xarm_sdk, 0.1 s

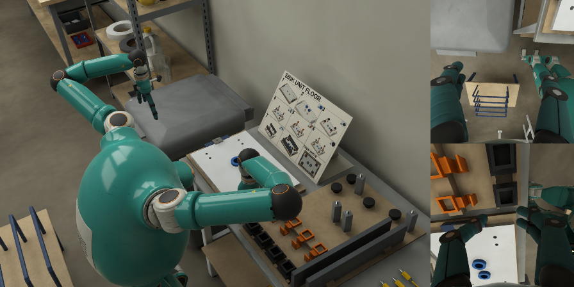R 332 -168 950, -1 0 -100, -100 8 1, 50, tips 0 -34 145, 12 33 147, -12 33 147. L 221 454 1076, 0 0 -100, 0 -100 0, 126, tips 0 75 145, 12 -74 147, -12 -74 147. Base. Camera -206 -1105 2158, 32 70 -64, 87 -48 -9
right.set_servo_cartesian([331.9, -168.4, 949.6, 179.4, -0.1, -94.4])
right.set_gripper_position(336)
right.move_thumb(0.0, -34.3, 145.5)
right.move_index(11.5, 32.7, 146.9)
right.move_middle(-11.5, 32.7, 147.0)
left.set_servo_cartesian([220.8, 453.5, 1075.8, 179.9, 0.0, 0.0])
left.set_gripper_position(850)
left.move_thumb(0.0, 75.1, 145.4)
left.move_index(11.5, -74.1, 146.5)
left.move_middle(-11.5, -74.1, 146.5)
base.move(0.0, 0.0, 0.0)

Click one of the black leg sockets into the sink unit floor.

right.set_servo_cartesian([319.4, -190.1, 944.6, 179.0, -0.5, -90.4])
right.set_gripper_position(337)
right.move_thumb(0.0, -34.6, 145.4)
right.move_index(11.5, 32.9, 146.9)
right.move_middle(-11.5, 32.8, 146.9)
left.set_servo_cartesian([221.1, 453.9, 1075.6, 180.0, 0.0, 0.0])
base.move(0.0, -0.2, 0.0)
